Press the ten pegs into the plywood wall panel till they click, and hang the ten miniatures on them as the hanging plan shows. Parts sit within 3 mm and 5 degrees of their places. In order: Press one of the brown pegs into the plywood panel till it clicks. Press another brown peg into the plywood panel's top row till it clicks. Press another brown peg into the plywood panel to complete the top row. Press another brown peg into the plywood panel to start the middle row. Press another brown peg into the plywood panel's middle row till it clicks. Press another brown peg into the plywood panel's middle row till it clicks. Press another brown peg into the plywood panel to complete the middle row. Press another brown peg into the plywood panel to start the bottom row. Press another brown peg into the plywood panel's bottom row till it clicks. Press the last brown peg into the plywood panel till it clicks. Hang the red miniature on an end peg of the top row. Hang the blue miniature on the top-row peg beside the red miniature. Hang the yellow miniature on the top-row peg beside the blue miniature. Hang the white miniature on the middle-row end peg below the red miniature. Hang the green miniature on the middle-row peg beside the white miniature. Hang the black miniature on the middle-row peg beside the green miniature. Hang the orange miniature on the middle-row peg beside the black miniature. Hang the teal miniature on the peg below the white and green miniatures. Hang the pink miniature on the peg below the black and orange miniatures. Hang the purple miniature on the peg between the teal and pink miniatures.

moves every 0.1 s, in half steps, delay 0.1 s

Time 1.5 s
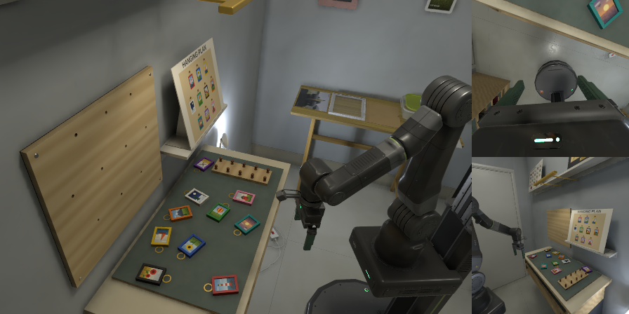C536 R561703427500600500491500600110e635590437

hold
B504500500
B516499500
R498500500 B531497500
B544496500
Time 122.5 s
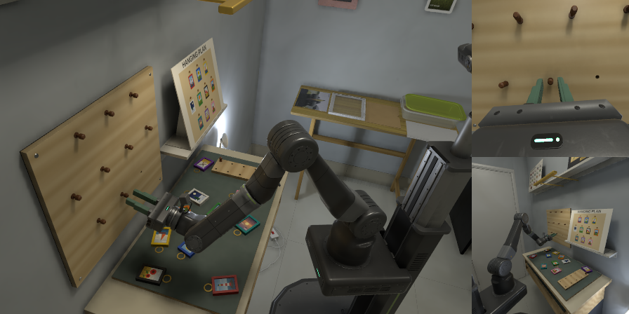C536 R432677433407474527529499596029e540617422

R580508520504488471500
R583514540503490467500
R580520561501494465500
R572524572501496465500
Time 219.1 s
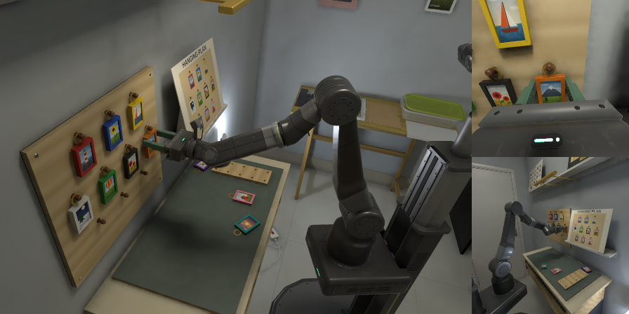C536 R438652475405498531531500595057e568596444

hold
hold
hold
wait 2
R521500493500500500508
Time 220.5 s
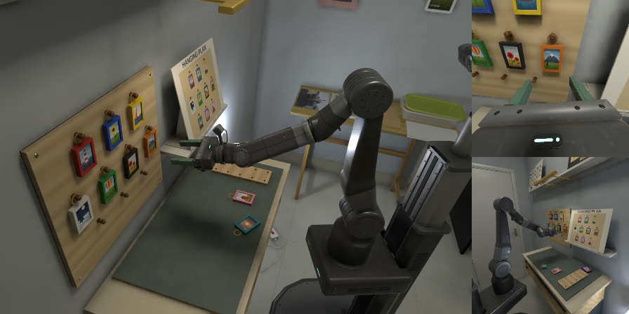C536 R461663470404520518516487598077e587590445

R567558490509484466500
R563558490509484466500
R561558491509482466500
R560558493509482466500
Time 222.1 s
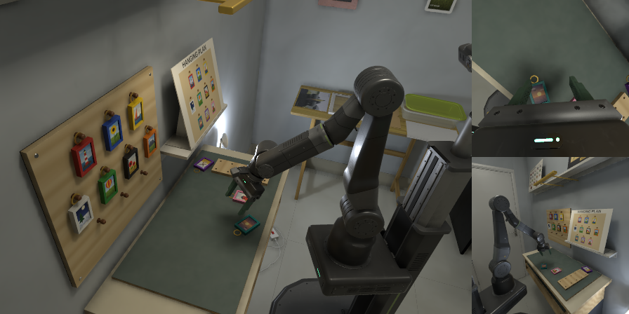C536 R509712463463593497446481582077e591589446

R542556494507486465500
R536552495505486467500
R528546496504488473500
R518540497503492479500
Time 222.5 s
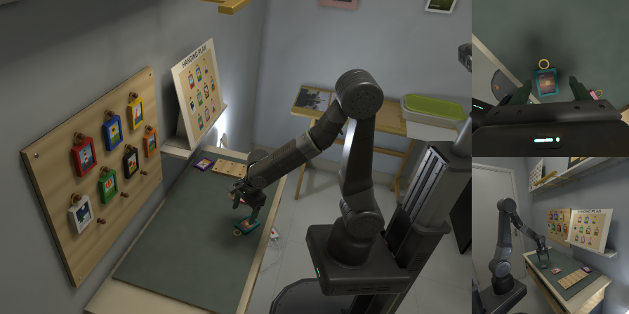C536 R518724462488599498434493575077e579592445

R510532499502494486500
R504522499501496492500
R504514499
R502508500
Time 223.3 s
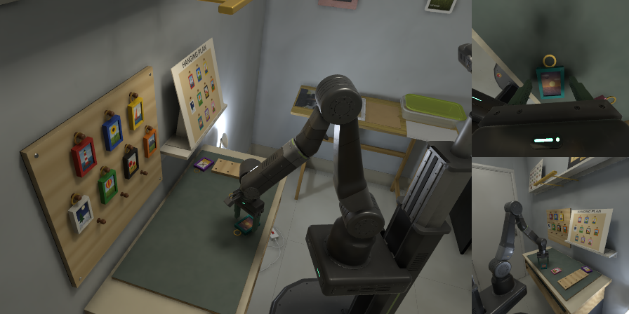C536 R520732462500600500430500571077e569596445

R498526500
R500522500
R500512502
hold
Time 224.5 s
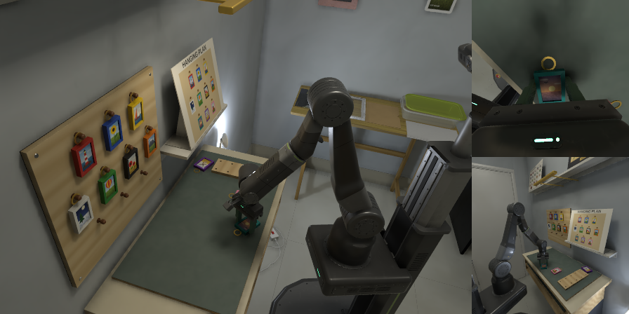C536 R520737462500600500431500572057e564598445

R502500500500500500490
hold
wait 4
R502484500498502502500
R500468498499502506500
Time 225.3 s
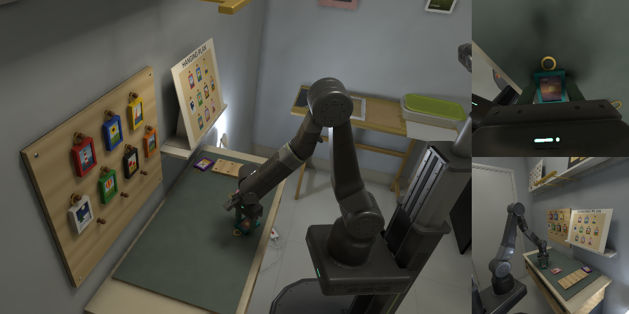C536 R520737462500600500431500572057e564598445

R490460489498502514500
R477460481495504523500
R464460473492504529500
R454458466489506532500
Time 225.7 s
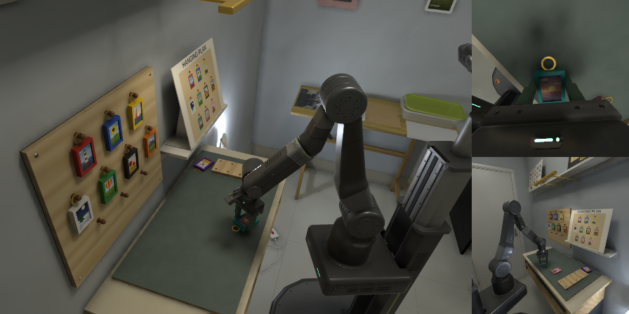C536 R517729460490600498433495574057e573595445

R450460463489506534500
R448462461489506534500
R445464460489508534500
R443464460487508534500
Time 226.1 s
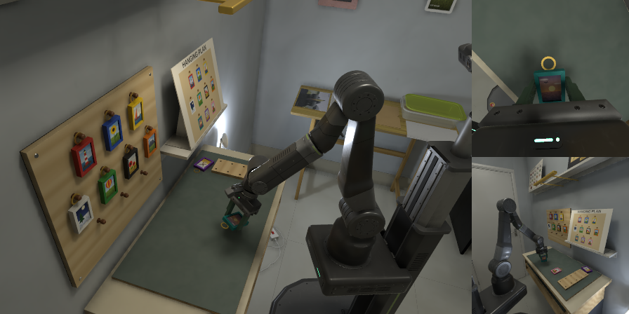C536 R507721453467594492438485577057e581592443

R443466458487508534500
R441466458487510532500
R439466457489512532500
R437468457489512532500
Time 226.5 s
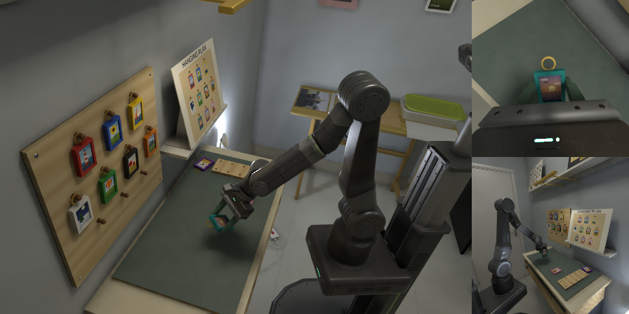C536 R494714444444582487449478583057e582591441

R437468455489512532500
R437468455489514532500
R437466455489516532500
R436466453488516530500
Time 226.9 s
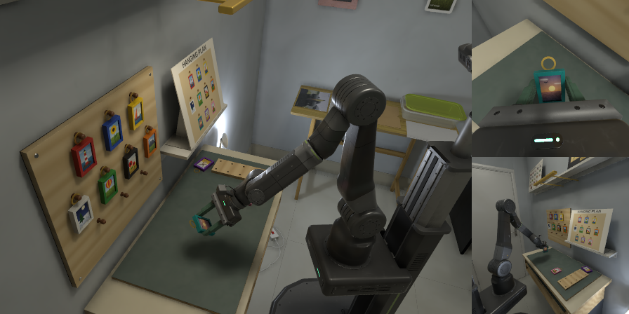C536 R480707435425565487463475589057e578593438

R434466453488516530500
R433468456490518530500
R433470456490520530500
R435470457490520530500
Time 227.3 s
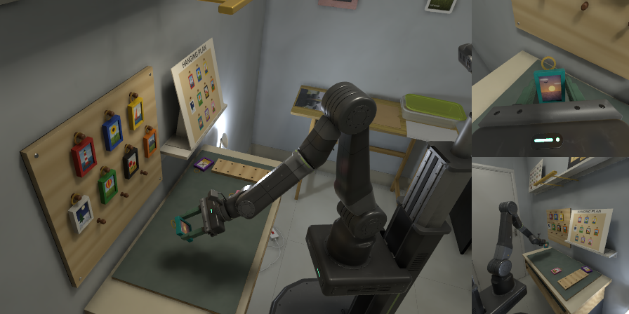C536 R466701425412547494480476595057e571596432

R435470459490520528500
R433470459490520528500
R434472461490522528500
R434474463490522526500
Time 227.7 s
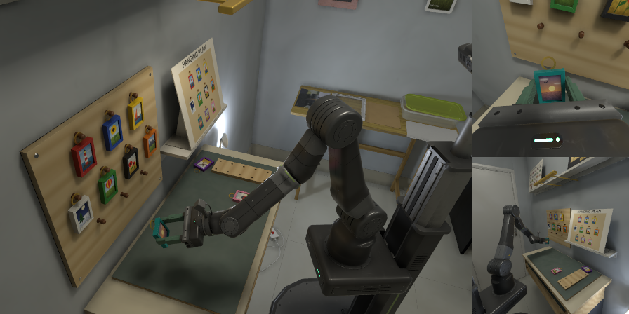C536 R451695416404527505500481598057e561602424

R432474466488522526500
R432474468488522526500
R439478473489520524500
R446482480489516520500
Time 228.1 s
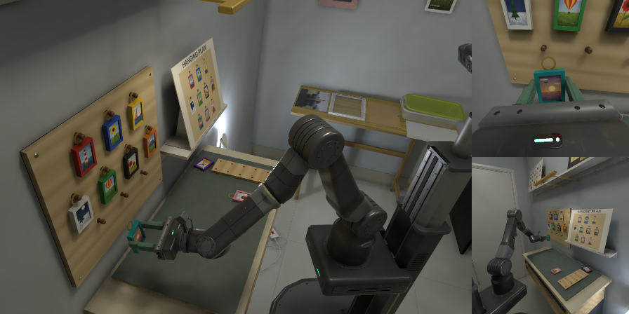C536 R436690408403510520519491598057e551611415

R456488490492512515500
R466492501493510509500
R477494506497506505500
R487496506
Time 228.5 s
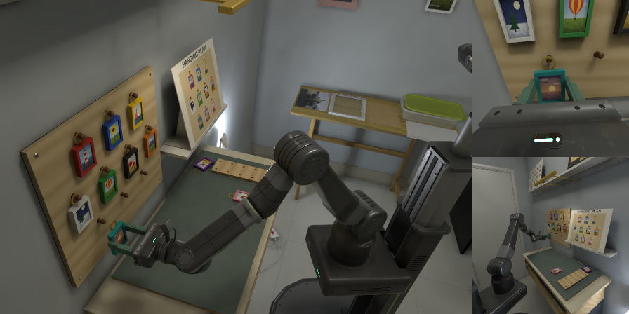C536 R426688406405501530530500595057e544618411

hold
R500498502
hold
hold
R489498506500500502500
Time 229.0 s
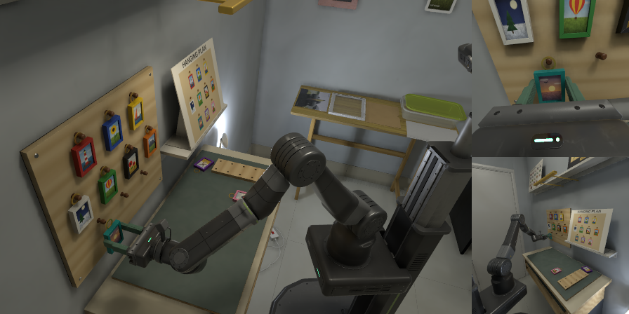C536 R424687406405500531531500595057e542620411

R477498510
R474500512
R477498510
R485500508
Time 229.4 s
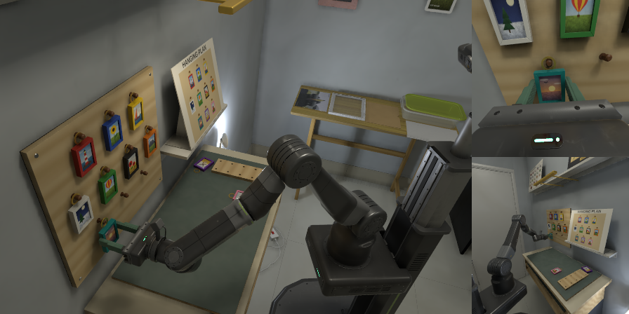C536 R420687407405499531531500595057e540621411

R493500505
R498504502
R500506500
R502504502
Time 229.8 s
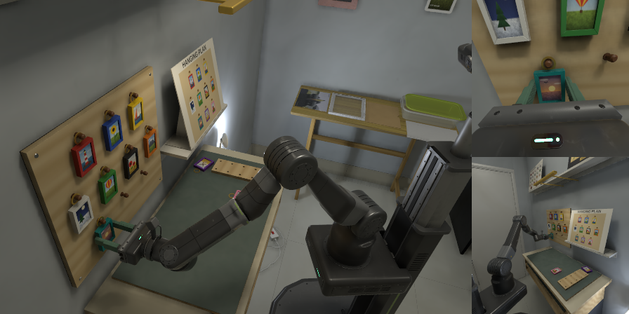C536 R417688408405499531531500595057e538623412

R502502502500500500517
hold
hold
hold
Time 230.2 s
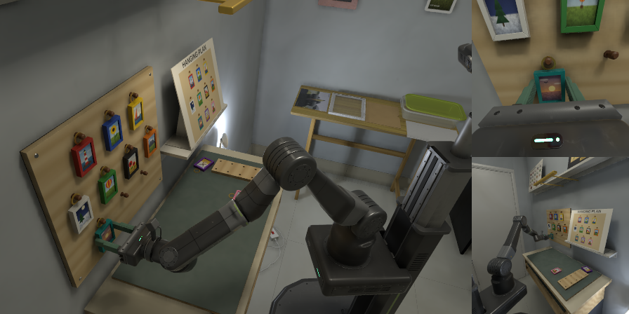C536 R417689408405499531531500595061e538623411

hold
hold
R519498495500500500503
R540498494500498498500
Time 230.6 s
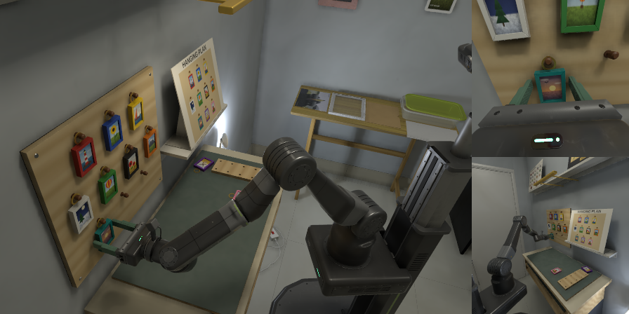C536 R417689408405499531531500595077e538623411

R557502506501492492500
R567506526504486483500
R576514547503482477500
R580518561500482474500
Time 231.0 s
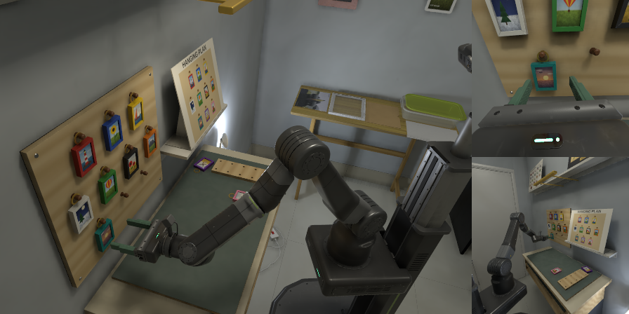C536 R430690411403507524524496597077e545616414

R581522569498482472500
R580522573496482472500
R580524575494484471500
R578524575494488471500
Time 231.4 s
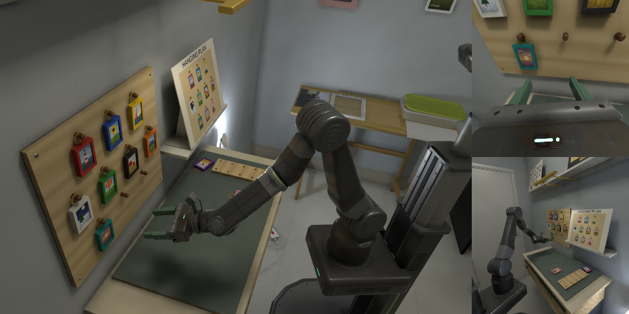C536 R447695425404527510509495599077e557604425

R578524577491490469500
R576524577491492467500
R577526579491494467500
R577526579491496467500
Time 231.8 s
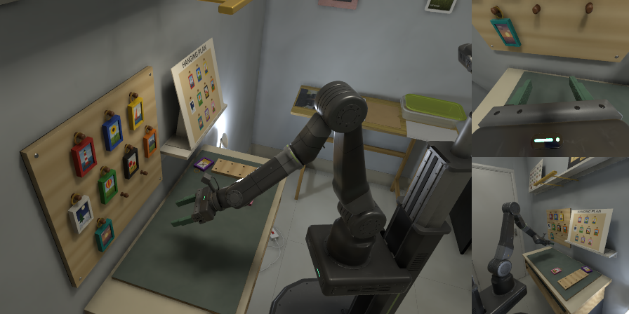C536 R463701441413549501501500600077e568597436

R577528581493500465500
R577530581492502463500
R573532580492504463500
R571530580495506464500
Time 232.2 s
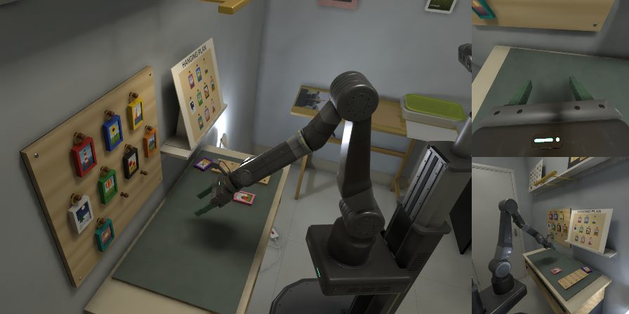C536 R479707458428570497501506600077e577593444

R568530577497508464500
R566528573497510464500
R561528572499512464500
R559530570499512464500
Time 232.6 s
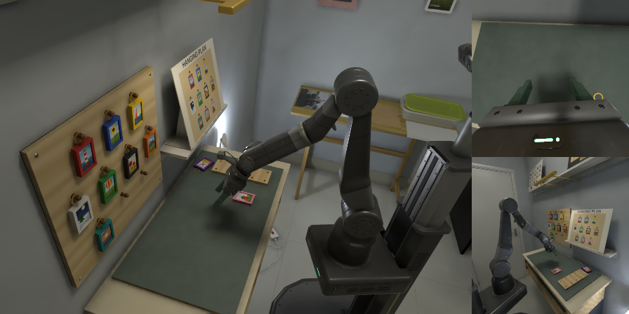C536 R494713474449586497509508599077e580592449

R558530566499514464500
R557530566499514464500
R554532565501514464500
R552536561499514466500
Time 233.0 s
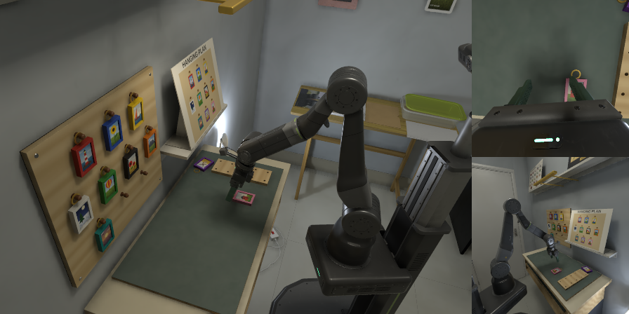C536 R507719489473596500521506598077e577594455

R545536554499514470500
R537536545500510474500
R527534530499506478500
R517530518500504484500
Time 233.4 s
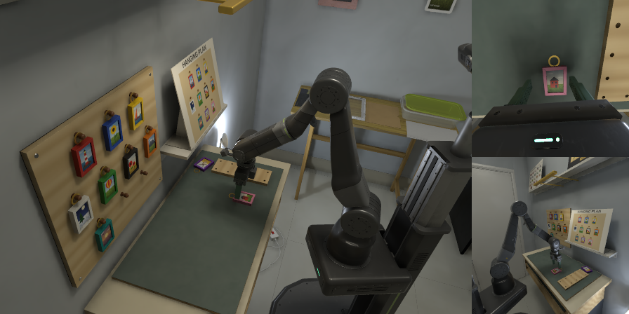C536 R516727500494600500530501596077e568598461

R507522505
R502514500500500498500
hold
R500502500
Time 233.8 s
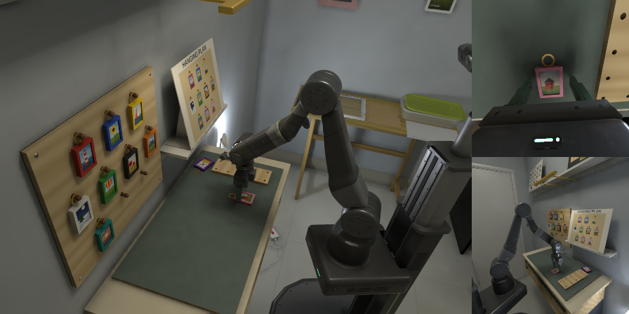C536 R517732501500600500531500595077e563601464

hold
hold
R502498498
hold
R501498496
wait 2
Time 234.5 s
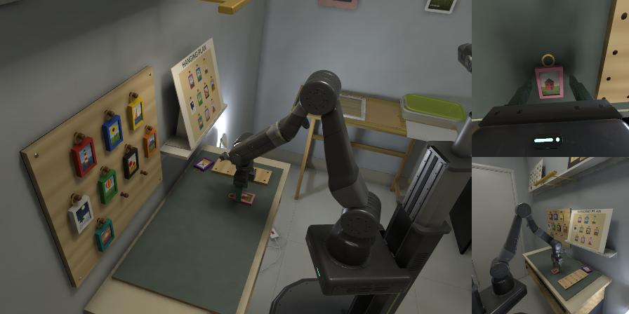C536 R517732501500600500531500595077e563601465

hold
R500514498
R500528498502502500500
R500526498
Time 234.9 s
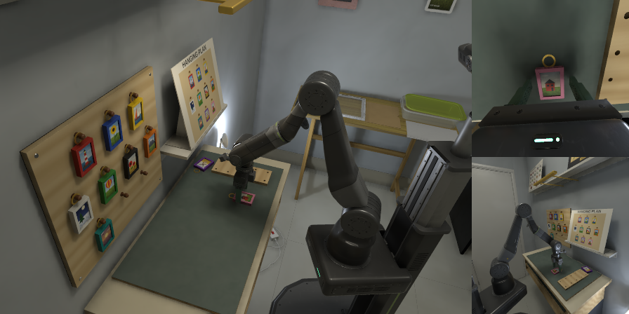C536 R517734501500600500531500595077e562602465

R502512498
R502504500
hold
hold
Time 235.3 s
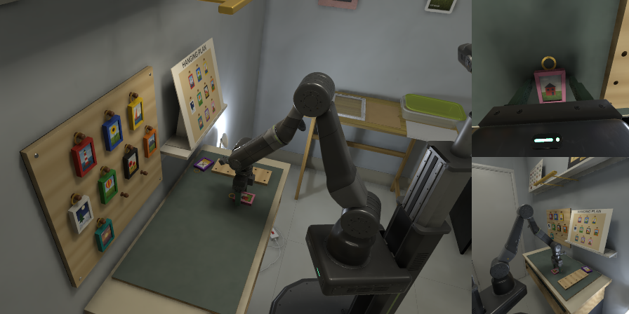C536 R517737501500600501532499595077e559603466

R502498498500500500460
R502498498500500500460
R502500498500500500460
hold
R502498500500500500460
R502498500500500500460
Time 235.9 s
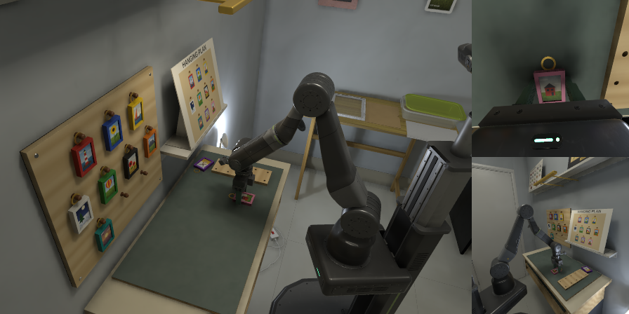C536 R517737501500600500532500595057e559603466

R502498498500500500490
R502498498500500500490
R502498498500500500490
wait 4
R502484500501500504500
R500468498501500506500
